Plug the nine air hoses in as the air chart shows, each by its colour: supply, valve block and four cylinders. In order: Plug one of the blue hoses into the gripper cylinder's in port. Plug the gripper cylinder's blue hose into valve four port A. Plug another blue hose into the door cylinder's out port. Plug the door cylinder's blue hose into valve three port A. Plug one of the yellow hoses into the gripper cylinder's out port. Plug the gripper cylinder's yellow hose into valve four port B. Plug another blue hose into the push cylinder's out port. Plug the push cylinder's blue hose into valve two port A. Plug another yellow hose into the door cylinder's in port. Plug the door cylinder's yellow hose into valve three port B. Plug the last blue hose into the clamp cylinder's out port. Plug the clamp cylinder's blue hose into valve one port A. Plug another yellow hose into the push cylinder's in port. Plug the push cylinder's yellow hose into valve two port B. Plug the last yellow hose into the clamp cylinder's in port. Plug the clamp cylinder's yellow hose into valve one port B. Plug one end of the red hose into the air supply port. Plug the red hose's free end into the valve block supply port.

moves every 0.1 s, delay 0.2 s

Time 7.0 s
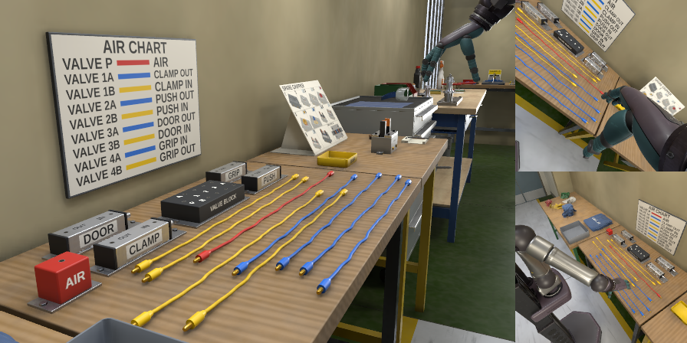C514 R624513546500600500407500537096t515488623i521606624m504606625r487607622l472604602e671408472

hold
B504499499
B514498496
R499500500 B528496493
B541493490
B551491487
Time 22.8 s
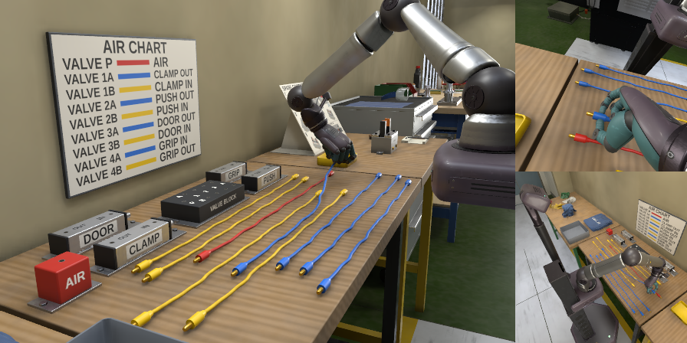C514 R561578589510592539578517440003t518533607i520557609m507545562r490542556l478542551e592472551

R471491502499514519500t502505496r500501500
R471490502499515519500t503506496i497489493
R470490502498514519500t503505496
R471490502498514519500t502506496e514503507
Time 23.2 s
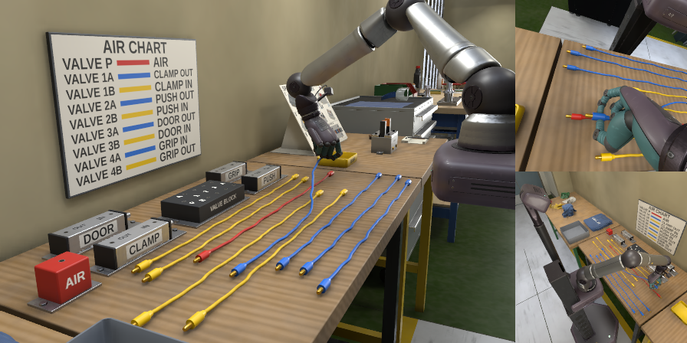C514 R550575590496593536561531427003t517533607i524556609m507545562r490543556l478542550e596472552

R471491502498514519500
R471491502498514518500t503507495i494488492
R470491502498514518500t504509494i495487491
R470491501498514519500t504511493i497485490
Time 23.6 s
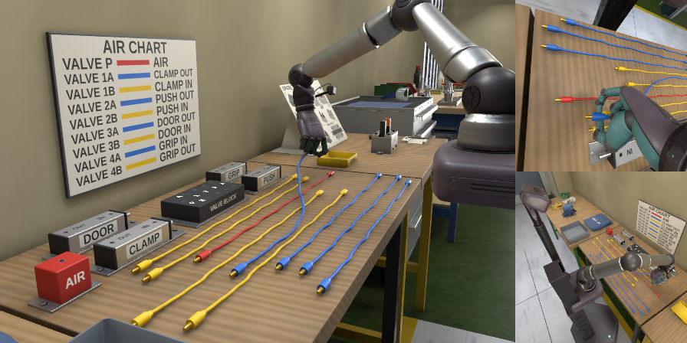C514 R538572591482591537539541417002t517533607i527555609m507545562r490543556l478542550e600472554

R470491501499514519500t503512492
R471491501499514519500t502514491i504483489
R471491501499514519500t501515491
R471491501498514519500
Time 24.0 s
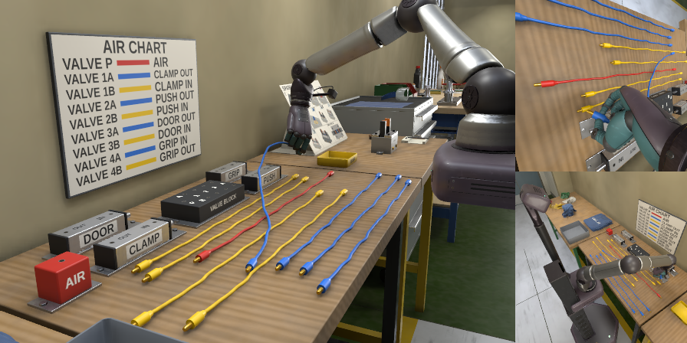C514 R525568593467586540511545411003t520533607i518556609m507545562r490543556l478542550e605473555

R470491501498514519500
R470491501498514519500
R470491501498514519500
R470491501499514519500
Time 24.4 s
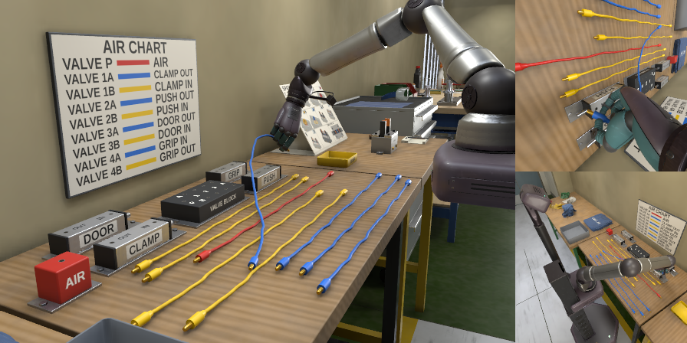C514 R514565594456578545485543411002t520533606i518556609m507545562r490543556l478542550e608475557

R470492501499514518500
R469494502499514518500
R469497503498514519500
R470502505498514519500
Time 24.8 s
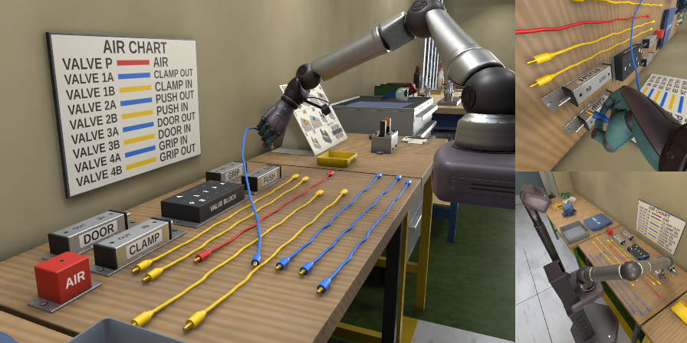C514 R504562595449569551464537414002t520533606i518556609m507545562r490543556l478542550e610477559

R471506508498514519500
R472510510499514519500t499516491i504481488
R474514512499514519500
R477517512499514518500
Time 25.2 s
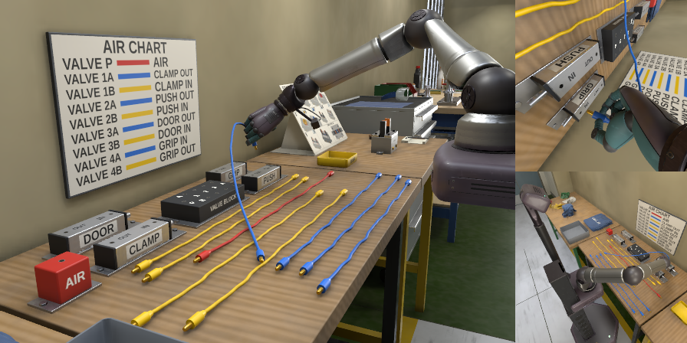C514 R493562597444559559443524422002t520533606i518556609m507545562r490543556l478542550e611484563

R481517512499513517500
R485515509499511514500
R489511507500508511500
R493507504500505507500t502515491i504482488
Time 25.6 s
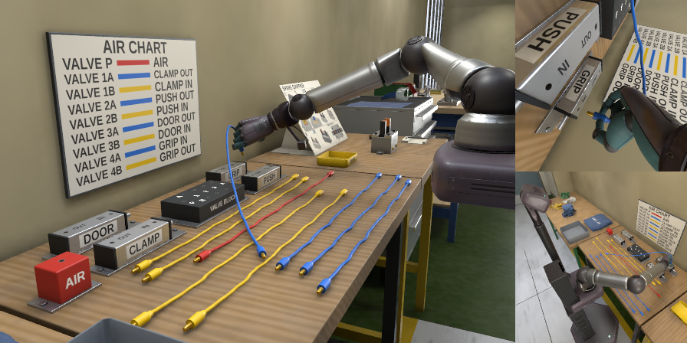C514 R483568602444546568425506434002t518533607i519556609m507545562r490543556l478542550e612507569

R497503502t501510494i503486492
Rt500507496i502488494
hold
hold
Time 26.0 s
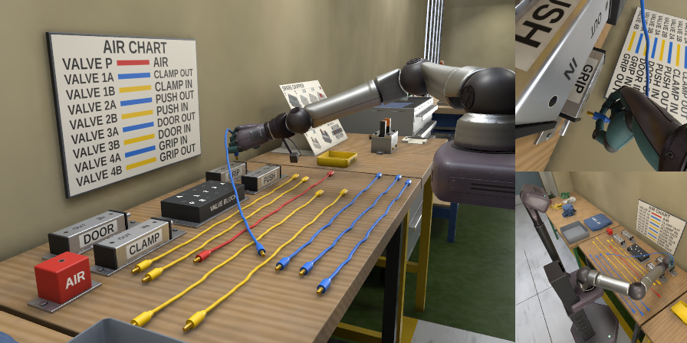C514 R481570604444542571421500439002t518533607i518556609m507545562r490543556l478542550e612514570

hold
hold
R500500498
R500502497498500499500
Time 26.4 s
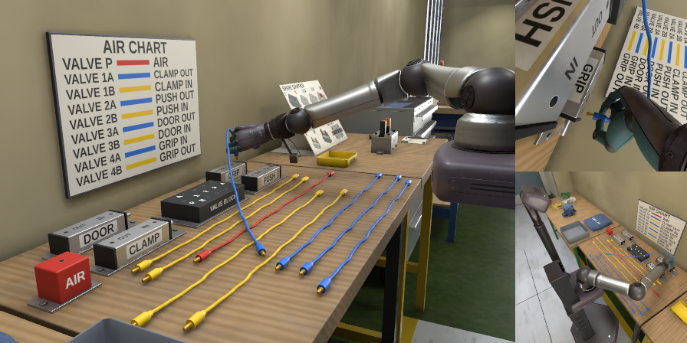C514 R481570604444542572421500439003t517533607i519556610m507545562r490543556l478542550e612515570

R499504497497500498500
R500504498498500498500
R500504498
R501504498
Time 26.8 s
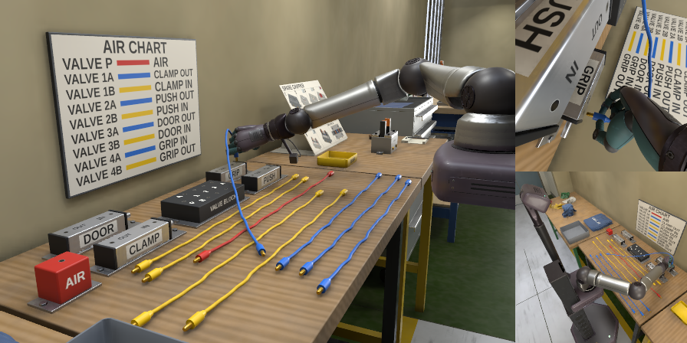C514 R481572604445544571421500439003t517533607i519556610m507545562r490543556l478542550e611514570

R501503499
R500502499
R500501499
R500502499
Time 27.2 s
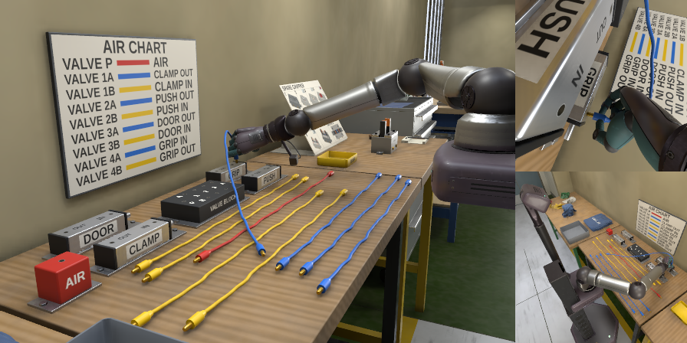C514 R481573604445545570421500439003t517533607i519556610m507545562r490543556l478542550e611514570

R501502499
R501503499t502509495i502487493
R500505499
R500506500t502511494i503485491
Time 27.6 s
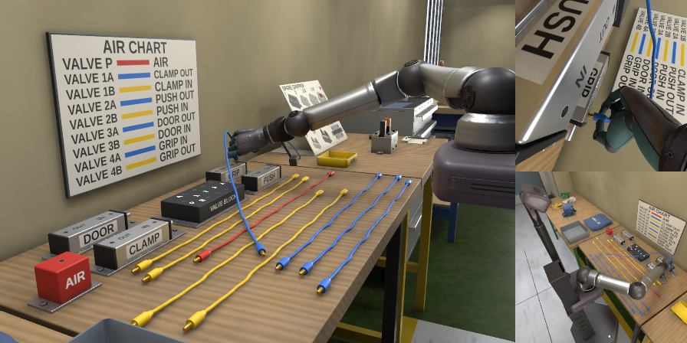C514 R481574604445545571421500439003t517533607i519556610m507545562r490543556l478542550e611515570

R500499499t502513493i503483490
Rt503514492i504482489
hold
hold
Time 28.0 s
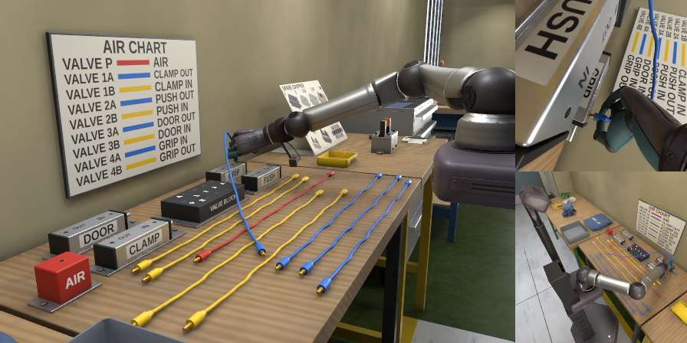C514 R480574604445545570421500439003t516533607i519556610m507545562r490543556l478542550e610516570

hold
hold
R502503500i504483490
R503506501t502513493i503484491
R504509502t503515491i504482488
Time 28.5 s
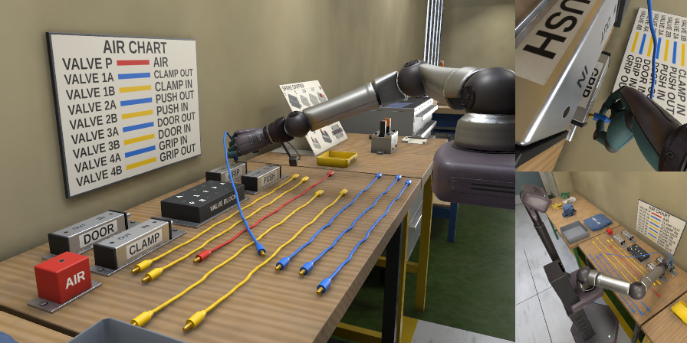C514 R480574604445545570421500439003t516533607i518556610m507545562r490543556l478542550e610515570

R504512502499500499500t504518489i505479486
R503513503t504520487i505477483
R504515503t505523485i506475481
R503516502t506525483i507473478
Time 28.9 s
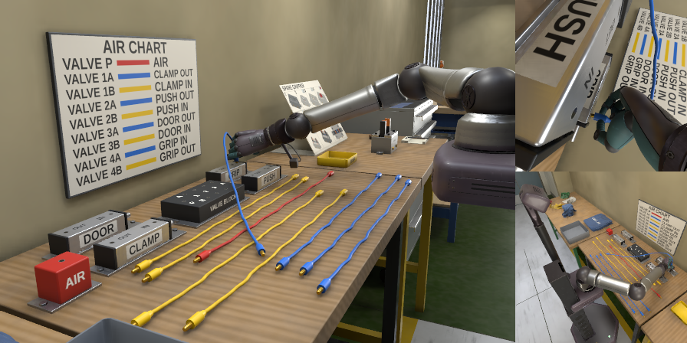C514 R481575604445545570421500438002t515533607i518556610m507545562r490543556l478542550e611517570

R504515502t507526482i507471476
R503516502t508526482
R503515502
R501511501
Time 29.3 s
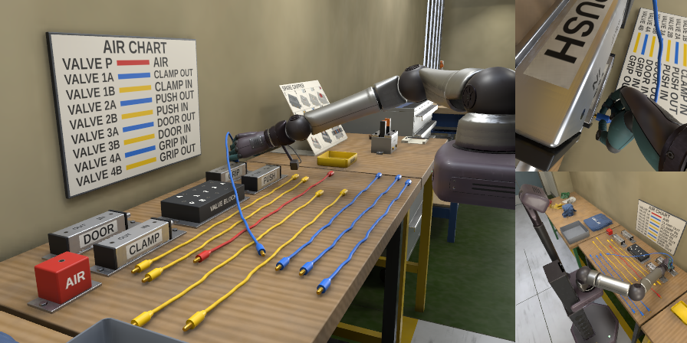C514 R481577604445545570421500438001t512535606i518557610m507545562r490543556l478542550e611519570

R500506500
R499503499
R498501499
R499501499
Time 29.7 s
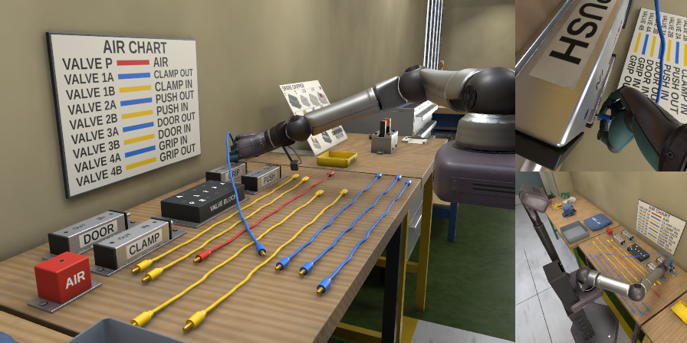C514 R481577604445546570421500439000t511536605i518558610m507545562r490543556l478542550e611518570

R499501499
hold
hold
hold
hold
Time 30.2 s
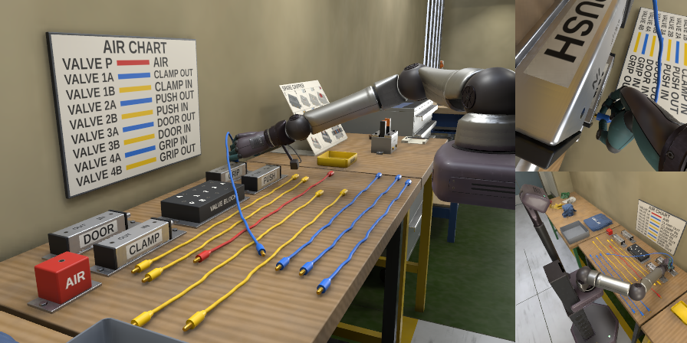C514 R481577604445546570421500439001t513535606i518557610m507545562r490543556l478542550e611517570

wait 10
R500499499500500500500
hold
hold
hold
hold
R501499499
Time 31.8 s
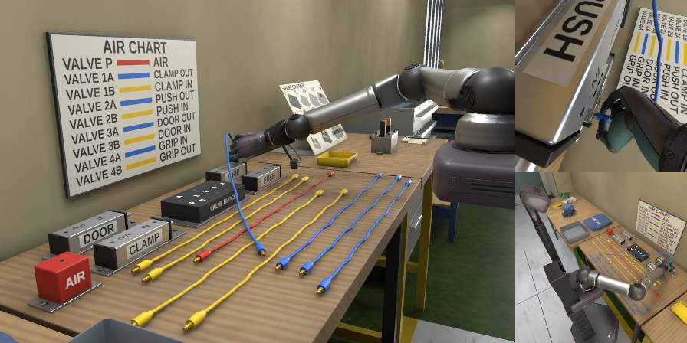C514 R481577604445546570421500439001t513535606i518557610m507545562r490543556l478542550e611517570

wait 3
Rt508524484i507472478m500500501l500500501
Rt506517491i504480485m500499504r500498502l500500502
Rt505503498i501497495m500499506r500499504l501497504
Rt504494502i499507498m500498508r500498509l501498505
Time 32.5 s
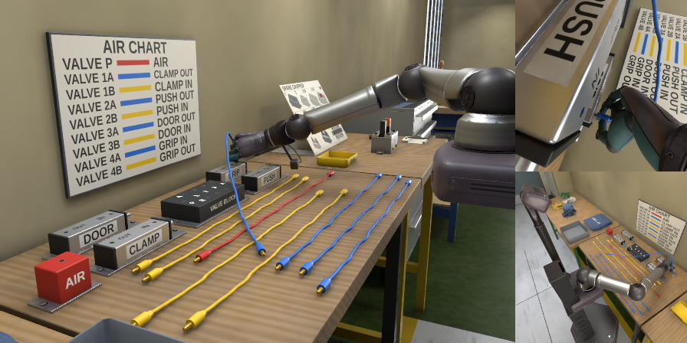C514 R481577604445546570421500438001t513535606i518557610m507545562r490543556l478542551e611517570

Rt505493502i499508498m500499508
R500499499t503493502i499507499m499500506l500499504
Rt501498499i500503500r500500502l500500504
Ri500500501m500501501l500500504
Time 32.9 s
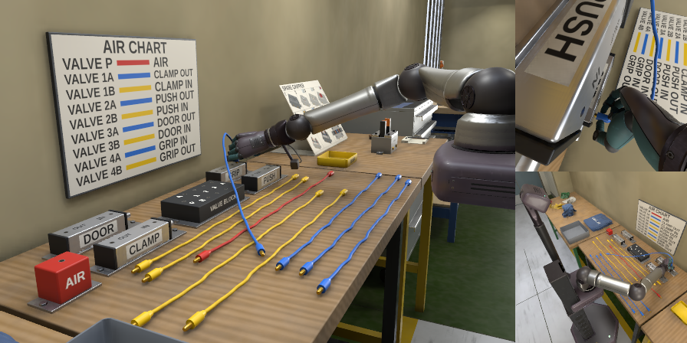C514 R481577604445546570421500439007t517531607i518563607m507542571r490541564l479540556e611517570

Rt499501499l501500505
Ri500499500
R500499499
R499499499501500501500
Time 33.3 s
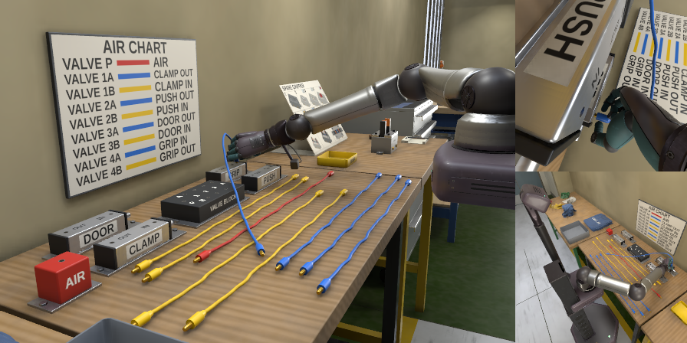C514 R481577604445546570421500439011t518528607i518566608m506543574r490541566l479539561e611517570

R497498499503501502500
R497496500503501502500
R498495500503500502500l500500499
hold
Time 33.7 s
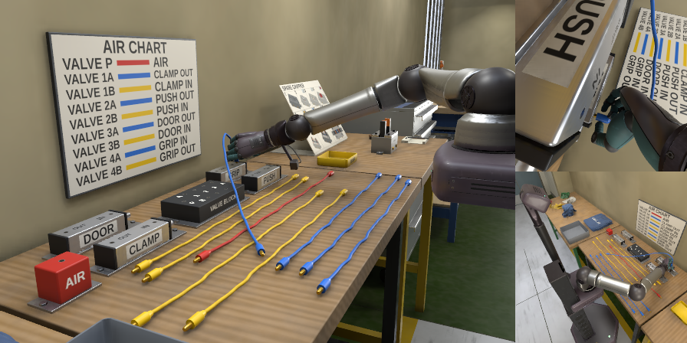C514 R481577604445545571421500439011t517529607i518565608m506543574r490541566l479539563e611518570

Rl500500499
Rl500500498
hold
Rm499500501l500500498
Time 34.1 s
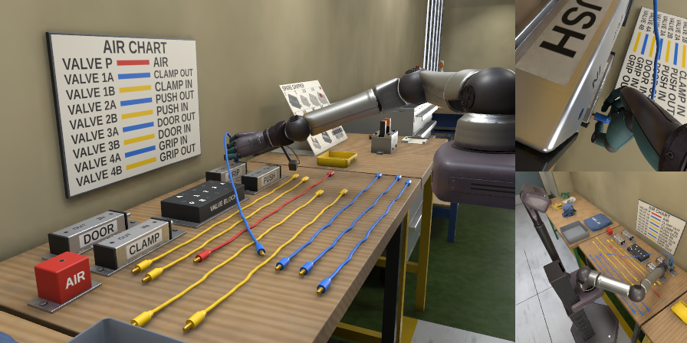C514 R480576604444542572421500439011t517529607i518565608m506544574r490541566l479539562e612520571

Rl500501499
Rt500505500i500495500
R501497501m501500500
R502495502t500501500i500495500
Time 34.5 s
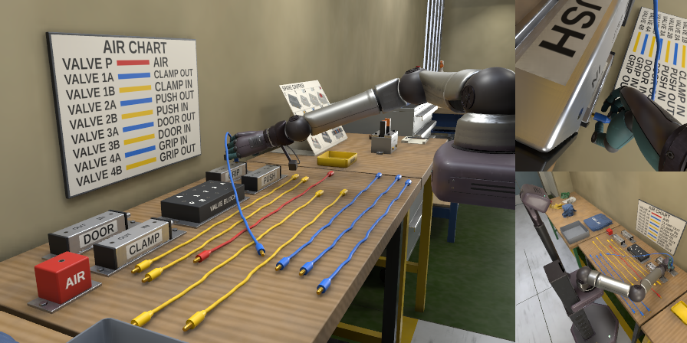C514 R480576604444542572421500439011t517529607i518565608m506543575r490541566l479539559e612520571

Rt500498499i501495500l500499500
Ri501495500
Rt500500499i500499499
Rt501508497i501494496m499500498r500500499l500500499
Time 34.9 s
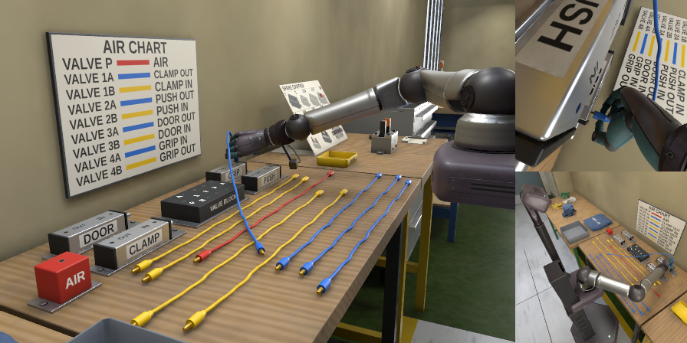C514 R481575605444542572421500439006t517530607i518560608m507543574r490541566l479539559e612519571

Rt501514494i502488492m500500497r500500497l500500498
Rt502517492i503485491m500500497l501500497
Ri503485491m500500497r500500497l501501497
Rt502516492m500500497r500500497
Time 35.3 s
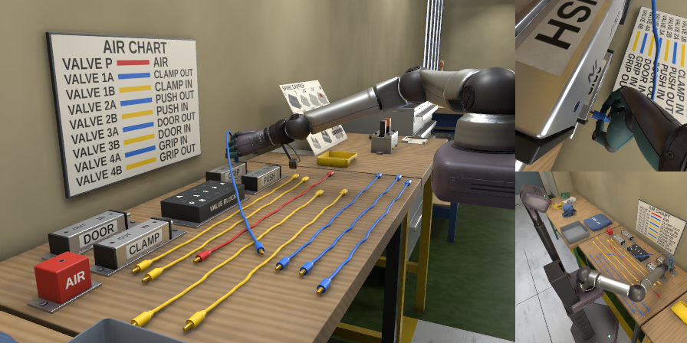C514 R481575605444542572421500439003t518533605i519557607m506544573r490541565l479539558e612519571

Ri503484491m500500497r500500497l500500498
Rm500500497r500500497l500500498
hold
Rt502516492m500500497r500501497l500501498
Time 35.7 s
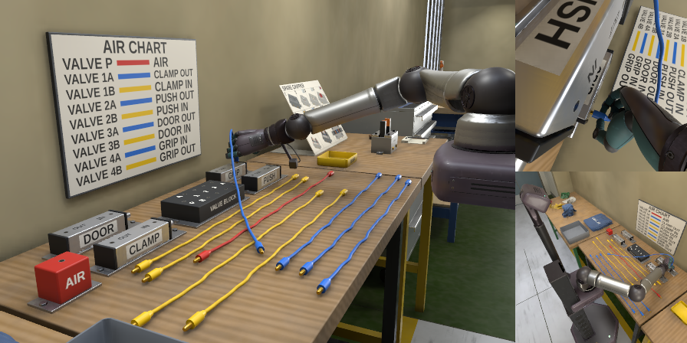C514 R481574605444542572421500439001t518534605i519558607m507544569r490541561l479540555e612519571

hold
R500496499i504483490m500500497l500501498
R500491498m500501498r499501498
R500486498
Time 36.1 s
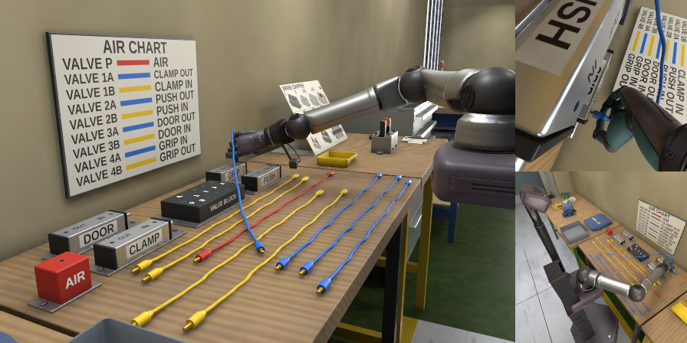C514 R481574605444542572421500439001t518534606i518557608m507544565r490541558l479540553e612519571

R501483497
R501487498
hold
R500497499
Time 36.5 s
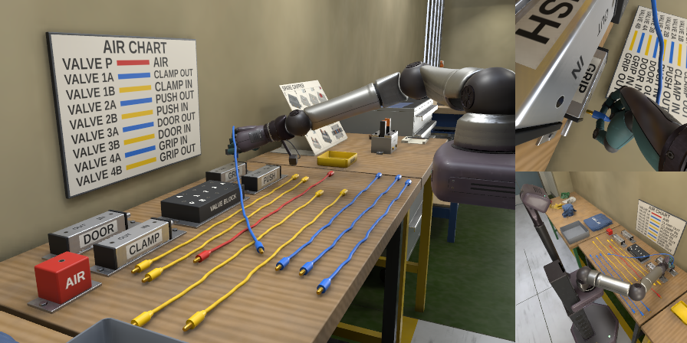C514 R481571605444542572421500439002t518534606i518557608m507545563r490542556l478541551e612515570

hold
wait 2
R501501499
R501503499499500499500
R501505500499500498500
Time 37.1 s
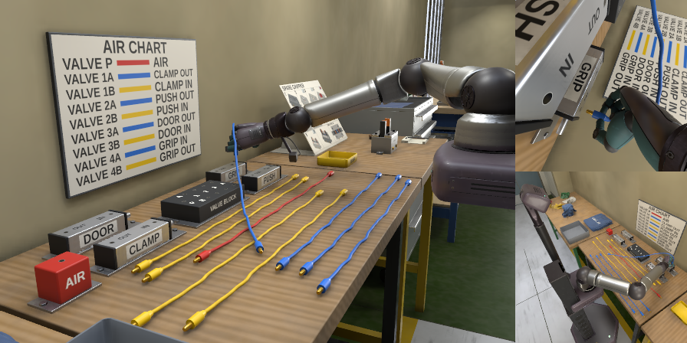C514 R480569605444542572421500439002t518534606i518557608m507545563r490542556l478541551e612514570

R501505500499500498500
R500504499
R500504499
R500503499
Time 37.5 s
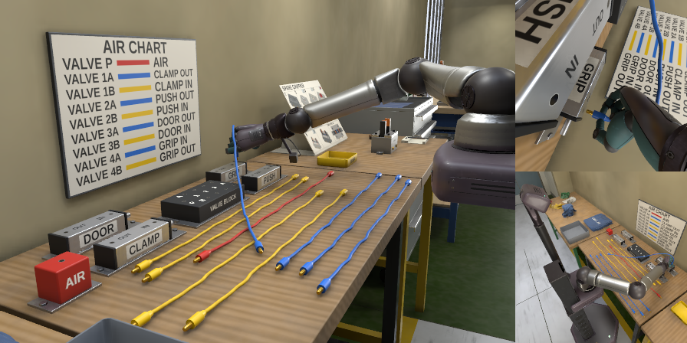C514 R481571605445543571421501439002t518534606i518557608m507545563r490542556l478541551e611513570

R501502499
R501501499
R501502499
R501502499
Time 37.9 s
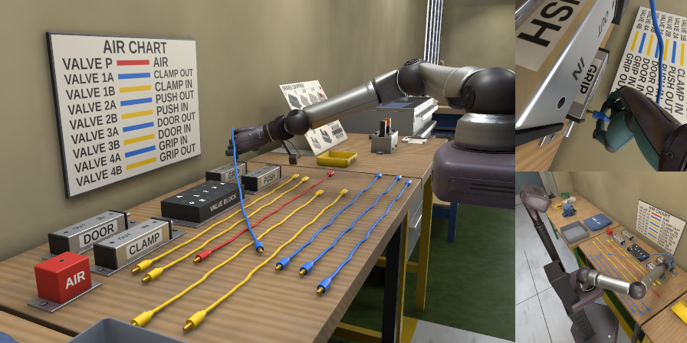C514 R481573605445544571421501439002t518534606i518557608m507545563r490542556l478541551e611514570

R500503499
R500504499
R500505499
R501506499
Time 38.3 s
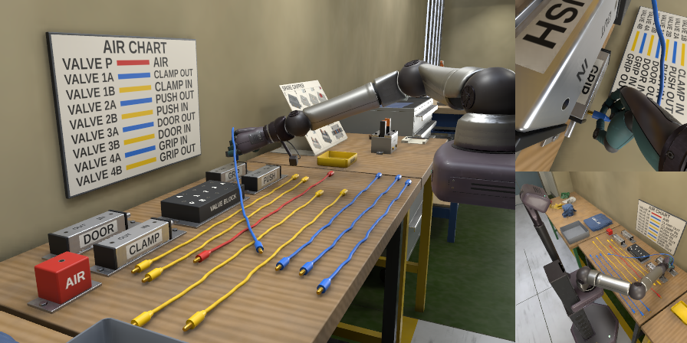C514 R481573605445544571421501439002t517534606i518557608m507545563r490542556l478541551e611515570

R501499499
hold
hold
hold
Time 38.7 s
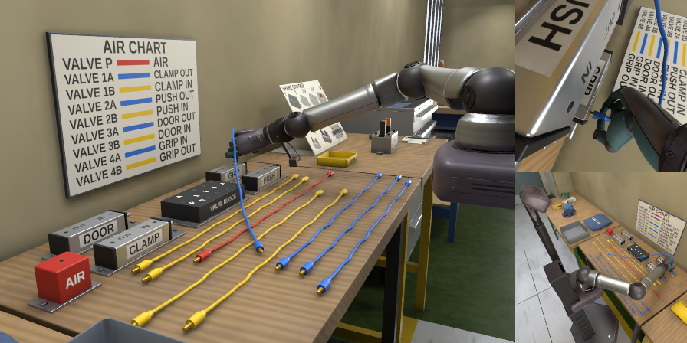C514 R481574605445544571421501439002t517534606i518557608m507545563r490542556l478541551e610516570

hold
R500497499
R501498499t503521487i505479485r500501500l500501500
R501500499t504526483i506475481
R502503500t504526482i506475480
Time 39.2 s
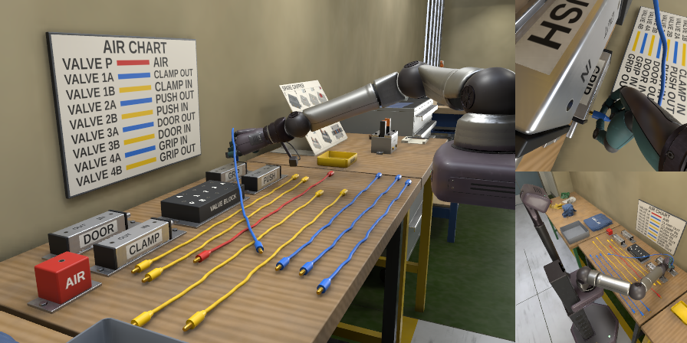C514 R481574605445544571421501439002t518534606i518557608m507545563r490542556l478541551e611516570

R503506500m500500499
R504509500
R504511501
R504513501i506474480
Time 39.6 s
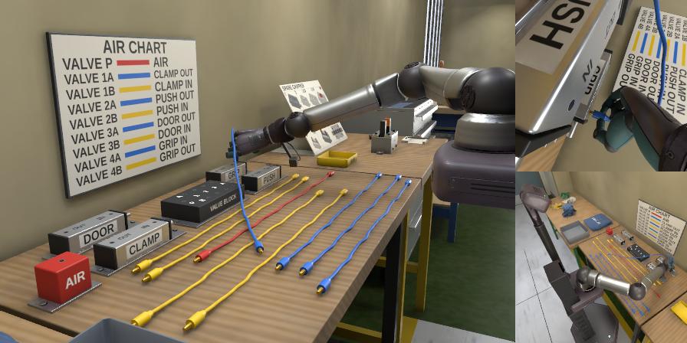C514 R481574605445543571421501439001t517535605i518557608m507545563r490543556l478542551e611517570

R504515501
R504516501
R503516501
hold
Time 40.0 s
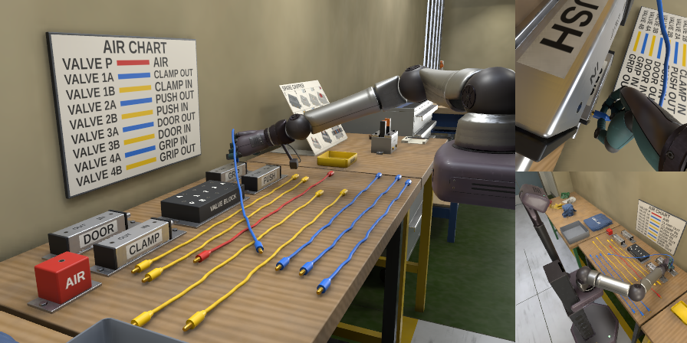C514 R481576605445543571421501439000t516536605i518558608m507545562r490543556l478542551e611519571

R501507500
R500503499
R499500498
R499498498
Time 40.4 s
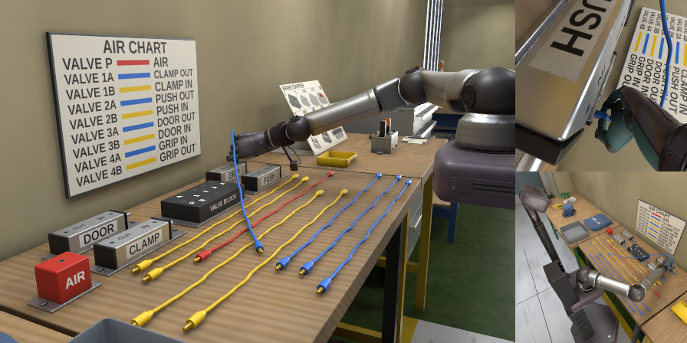C514 R481577605445543571421500439000t515536604i518559608m507545562r490543556l478542551e611520571

hold
hold
hold
R500497498
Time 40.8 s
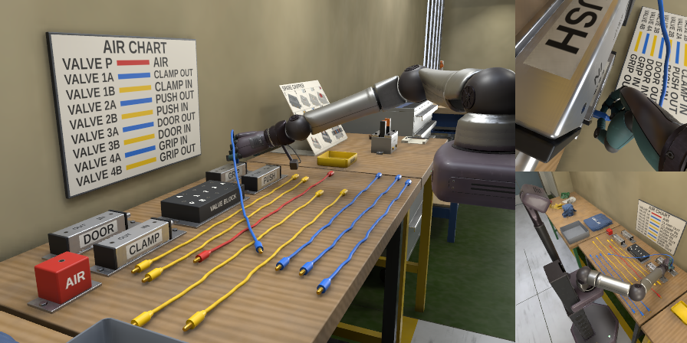C514 R481576605445544571421501439000t517536605i518558608m507545562r490543556l478542551e611518570

R500496498
hold
R500496498
hold
hold
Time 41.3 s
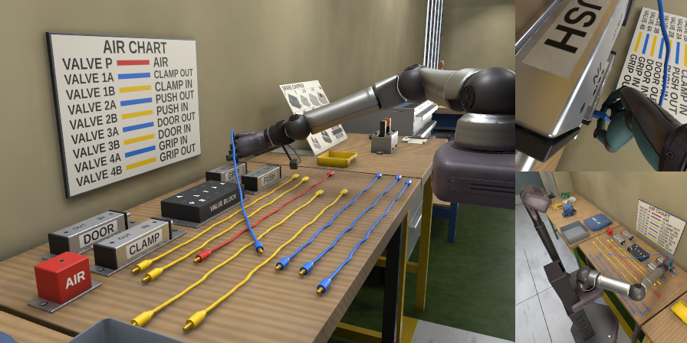C514 R481576605445544571421501439001t517536605i519558608m507545562r490543556l478542551e611518570

R501499499
hold
hold
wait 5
Rt504524484i506474480
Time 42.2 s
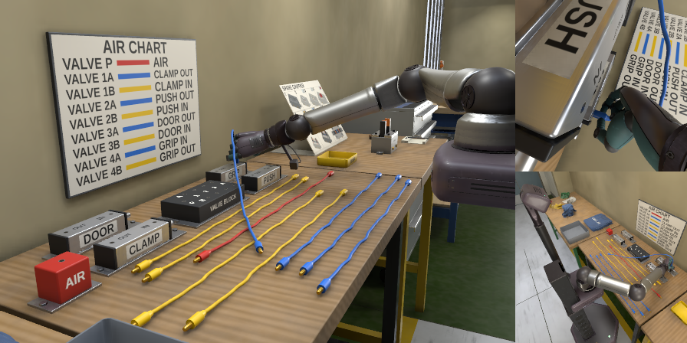C514 R481576605445544571421501439001t517536605i519558608m507545562r490543556l478542551e611518570

Rt503517491i504482488m500500503r500499502l500500501
Rt501502498i500498496m500499508r500499504l501498505
Rt500492501i499508499m500500508r500499505
Rt501490501i499510499m500500506r500499504l501498507
Rt501490502i499509500
Rt500496501i499503501m500499503r500500502l500499504
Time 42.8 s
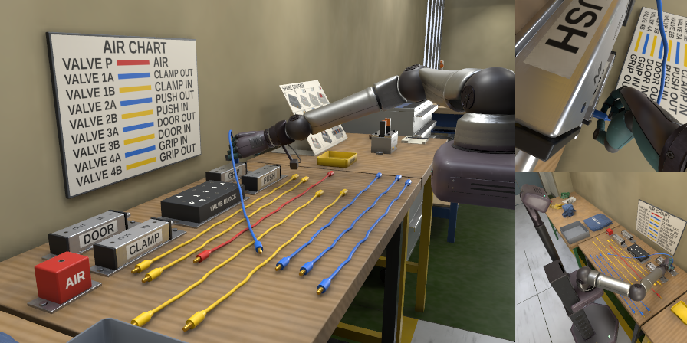C514 R481576605445544571421501439007t517532605i518563607m507544570r490541561l479540556e611518570

Rt499500500r500500502l500500503
Rt500501500i500499500r500500502
Rt500501500i500499500m499501502r500500502l500500502
R502498498
